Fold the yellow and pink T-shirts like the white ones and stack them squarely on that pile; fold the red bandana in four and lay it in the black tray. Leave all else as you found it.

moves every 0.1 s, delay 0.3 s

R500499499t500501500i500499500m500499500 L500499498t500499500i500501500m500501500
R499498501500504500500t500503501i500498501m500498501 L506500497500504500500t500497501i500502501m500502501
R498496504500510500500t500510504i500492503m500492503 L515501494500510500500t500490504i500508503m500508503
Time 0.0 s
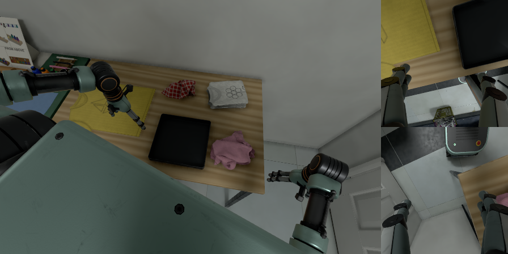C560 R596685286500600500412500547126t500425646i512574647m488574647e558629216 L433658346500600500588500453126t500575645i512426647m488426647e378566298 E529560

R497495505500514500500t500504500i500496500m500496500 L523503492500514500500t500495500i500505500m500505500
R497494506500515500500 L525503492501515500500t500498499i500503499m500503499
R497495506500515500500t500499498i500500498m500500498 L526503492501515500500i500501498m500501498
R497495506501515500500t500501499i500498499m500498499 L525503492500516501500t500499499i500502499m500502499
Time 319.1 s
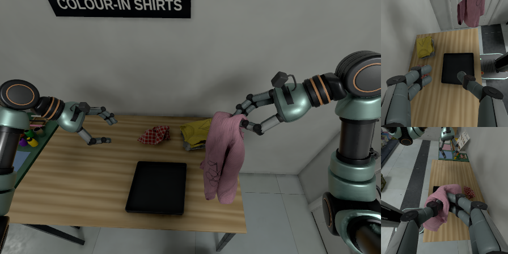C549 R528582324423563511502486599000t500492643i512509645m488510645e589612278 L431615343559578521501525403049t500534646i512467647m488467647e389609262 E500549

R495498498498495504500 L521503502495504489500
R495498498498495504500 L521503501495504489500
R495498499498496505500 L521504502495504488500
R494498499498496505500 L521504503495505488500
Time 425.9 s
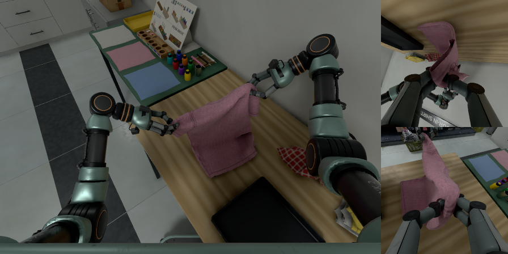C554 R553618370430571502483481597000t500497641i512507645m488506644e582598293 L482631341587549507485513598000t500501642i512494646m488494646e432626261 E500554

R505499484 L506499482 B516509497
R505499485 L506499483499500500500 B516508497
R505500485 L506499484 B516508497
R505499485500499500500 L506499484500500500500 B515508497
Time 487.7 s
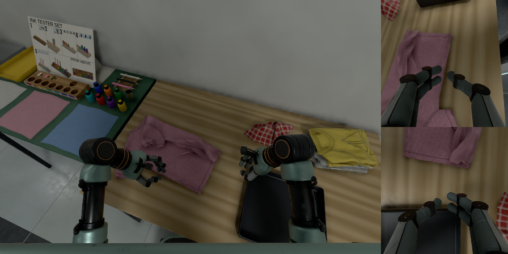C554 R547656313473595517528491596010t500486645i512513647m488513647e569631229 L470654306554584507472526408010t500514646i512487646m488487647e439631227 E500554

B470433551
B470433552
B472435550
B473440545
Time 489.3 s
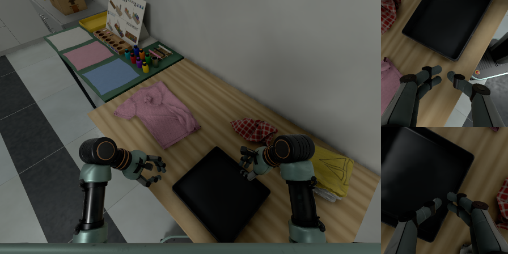C554 R546656313473595517528491596010t500486645i512513647m488513647e567631230 L469654307554584507472526408010t500514646i512487646m488487647e437632228 E500554

hold
hold
hold
hold
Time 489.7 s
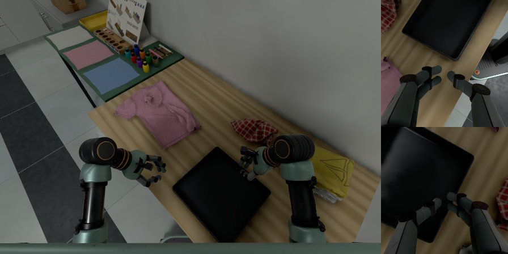C554 R546656313473595517528491596010t500486645i512513647m488513647e569631230 L470654306554584507472526408010t500514646i512487646m488487647e439631227 E500554

hold
R496497504501496499500i500501500m500501500 L500498503501501501500t500501500
R493494509502491498500t500499500 L500496506502502501500t500502500i500499500m500499500
R491492513503489498500m500501500 L500495508502502501500
R490493513502489498500t500498500i500502500m500502500 L499495508502502502500i500498500m500498500
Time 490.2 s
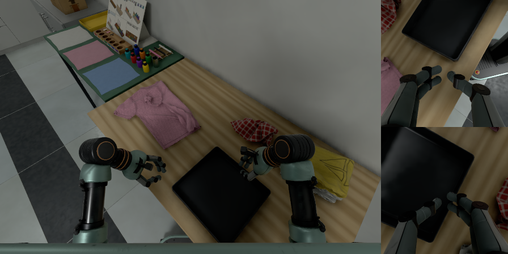C554 R546656313473595517528491596010t500486645i512513647m488513647e568631230 L470654306554584507472526408010t500514646i512487646m488487647e439631227 E500554

R490493513502488498500t500499500m500501500 L499495509502502502500t500501500i500499500
R491493512502488498500t500499500m500502500 L500495508501503502500t500501500i500499500
R491493512503488499500m500501500 L500495508501503502500i500499500m500499500
R491493512503488499500t500499500i500501500m500501500 L500495508502502502500t500501500m500499500
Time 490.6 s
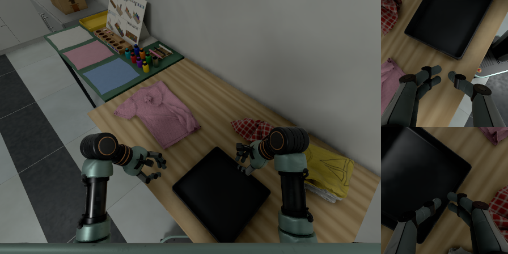C554 R543654318473595516514488598012t500485645i512514647m488514647e561632236 L470652310553585508469528409012t500515646i512486646m488486647e440632231 E500554

R491494512503488499500t500499500m500501500 L500496508502502502500t500501500i500499500m500499500
R491494512503488498500t500498500i500502500 L500496508502502502500t500502500i500498500m500499500
R491494512504488498500t500499500m500501500 L500496508502503501500t500501500m500499500
R491494512505488499500t500499500m500501500 L500496508502503501500t500501500m500498500
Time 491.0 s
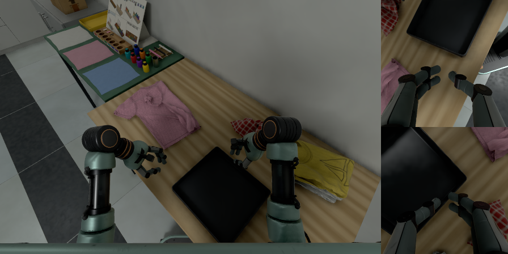C554 R539652322472595515499484599015t500484646i512515647m488515647e555631243 L470651313551586507465528411014t500516646i512485646m488485647e442632236 E500554

R491495512505487499500t500499500m500501500 L500496508502503502500t500501500
R492495512504488499500i500501500m500502500 L501496508502502502500i500499500
R492495512503487499500t500499500 L501497508502502502500t500501500
R491496512503487500500t500499500i500501500 L500497508502502501500t500501500i500499500m500499500
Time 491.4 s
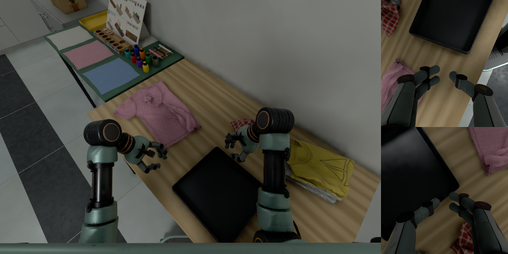C554 R535649328472595515479479595018t500482646i512517647m488516647e550630249 L470649317549587508461530413017t500518646i512483646m488483647e443631240 E500554

R491496512503486500500t500499500 L499497508502502501500t500501500i500499500
R491496512503486500500t500499500i500501500m500501500 L499497508502503501500t500501500i500499500m500499500
R491496512503486501500t500499500 L500497508502503502500t500501500i500499500m500499500
R491497513503486501500t500498500i500502500m500501500 L500498508502502502500t500502500i500498500m500499500
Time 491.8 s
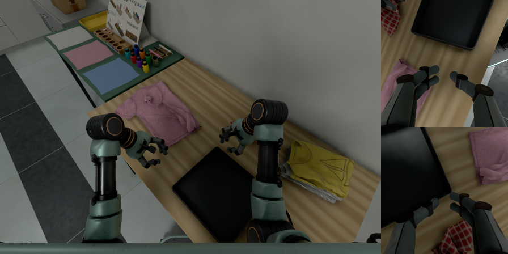C554 R531648334470594514461475589020t500481646i512518647m488518647e546628255 L470648321547588509457531415020t500519646i512482646m488482647e445631244 E500554

R492498513503485500500t500499500 L501498508502502501500t500501500i500499500m500499500
R491498513502485500500t500499500m500501500 L501498508502503501500t500501500i500499500m500498500
R491499512502485500500 L500498508502503502500t500501500i500499500m500499500
R491499512502484500500t500499500i500501500m500502500 L500498508502503502500m500499500
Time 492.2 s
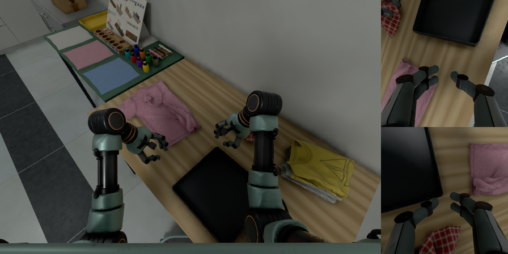C554 R528647339467594511444471578022t500480646i512519647m488519647e545626261 L469648324546589509453533418022t500520646i512481646m488481647e446630247 E500554

R491499512502484500500t500499500 L500498508502503502500t500501500i500499500
R491499513501484499500t500498500 L500499508502503502500t500501500i500499500m500499500
R491499513501484498500t500499500 L500499508501503502500t500501500i500499500
R491498513501484497500t500499500i500501500m500501500 L500499508501503502500t500501500i500499500m500498500
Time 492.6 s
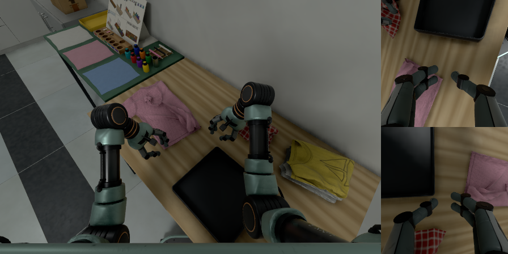C554 R524647345465594506428469562024t500479646i512520647m488520647e544623268 L469647328544589510449534421024t500521646i512480647m488480647e447629251 E500554

R491498513501484497500 L500499508501503502500t500501500i500499500
R490498513501483497500t500499500i500502500m500501500 L500498509502503502500t500501500i500498500
R490499513502483497500 L500499508502503502500t500501500i500499500
R491499512503484498500t500499500m500501500 L500499508501503502500t500501500i500499500m500499500
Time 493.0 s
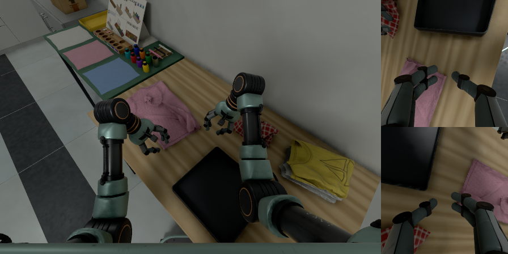C554 R520647350466594499416470545027t500477646i512521647m488521647e542618276 L469647332542590509445533423026t500522646i512479647m488479647e448628255 E500554

R491499512504484499500t500499500 L500498508501503502500t500501500i500499500
R491499513504483498500t500499500i500501500m500502500 L500498509501503502500t500501500m500499500
R490499513503483498500t500499500 L500499509501503503500i500499500
R490498513503483498500t500499500i500502500 L500499509500503503500t500501500i500499500m500499500
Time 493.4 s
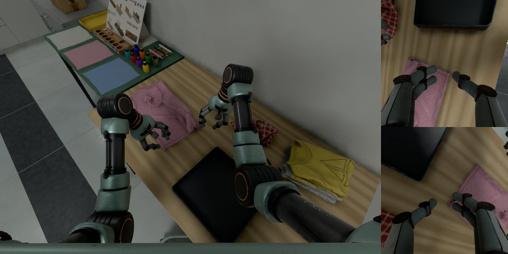C554 R516647356472596493406474520029t500476646i512523647m488522647e539612283 L469647336540591509440533427029t500524646i512477647m488477647e449627258 E500554

R491499512504483498500t500499500 L501499508501504502500t500501500i500499500
R490499512504482497500t500499500 L501499508501504502500t500502500i500499500m500499500
R491499512504483497500i500501499m500501499 L500499508501503502500t500501500i500499500
R490498513504483497500t500499499 L500498509501503502500t500501500i500499500m500499500
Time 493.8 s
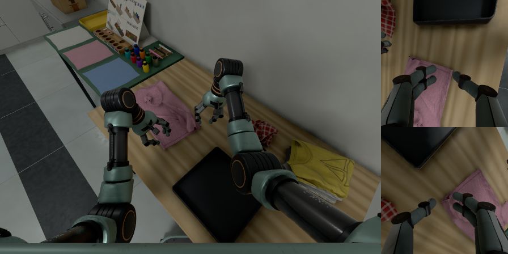C554 R512647361475597491403475499031t500476646i512523647m488524647e537605289 L469647339537592508437532430031t500524646i512477647m488477647e450625262 E500554

R491499512504483497500t500499500m500501500 L500499508501503502500i500499500
R490498512504482497500t500498500i500501500m500501500 L500498509501503502500t500501500i500499500m500498500
R490499513504482497500t500499500m500501500 L500499508501504502500i500499500
R491499512503483497500 L500499508501504502500
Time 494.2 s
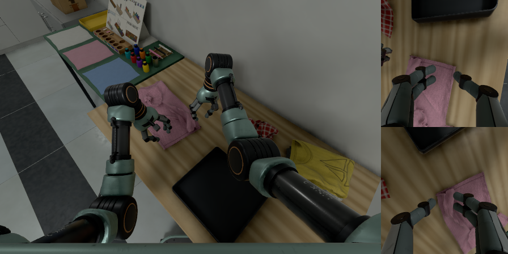C554 R508647367482598491407480470033t500474646i512525647m488525646e534598295 L469647344535594507432530434033t500526646i512475647m488476647e450623266 E500554

R495499507502489498500 L501499504501502501500
R498498501
hold
hold
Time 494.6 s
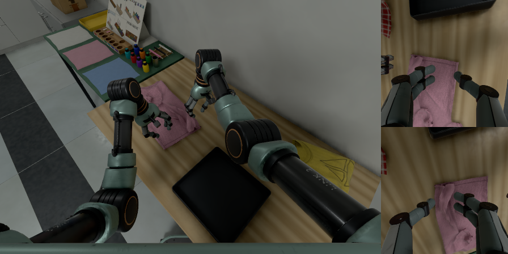C554 R504647373489599492417486446035t500473645i512525647m488526646e532587301 L469647348532594506427529438035t500527646i512474647m488474647e451621270 E500554

R501499498 L500499499
hold
hold
L500499500
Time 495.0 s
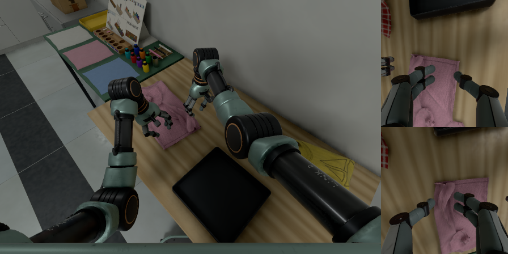C554 R503647374490599492419487443035t500473645i512525647m488526646e532585301 L469647348532594507427529438036t500527646i512474647m488474647e451621270 E500554

hold
L500499499
hold
hold
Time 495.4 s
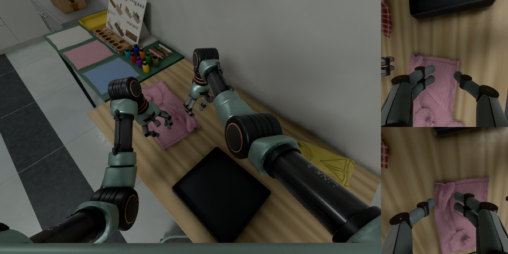C554 R503647374490599492419487443035t500473645i512525647m488526646e532585301 L469647348532594507427529438036t500527646i512474647m488474647e451621270 E500554

R501501498 L500501499
R501508498e500507501 L500508499e500508502
R500516498e500516501 L500517499e500517502
R500523498e500521501 L500523499e500523501
R500524499e501520502 L500524499e500522501
R501522498e501520501 L500522499e500522501
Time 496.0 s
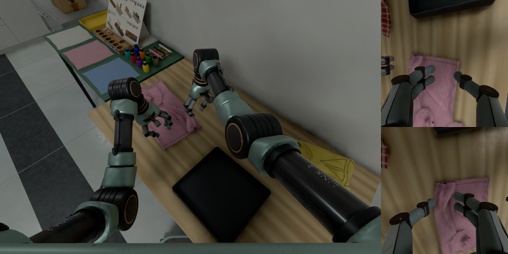C554 R503647374490599492419487443035t500473645i512525647m488526646e532585302 L469647348532594507427529438036t500527646i512474647m488474647e450621270 E500554

R501515498e500519501 L500516499e500519503
R501507498 L501507499
hold
hold
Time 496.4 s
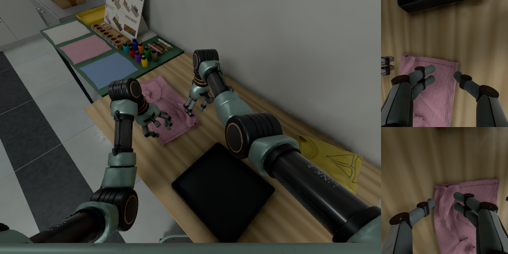C554 R503648374490599492419487443035t500473645i512525647m488526646e532586301 L469648348532594506427529438036t500527646i512474647m488474647e450622270 E500554

hold
hold
R501505498501500500500 L500506499497500502500
R501511498502500500500 L500512499495501504500
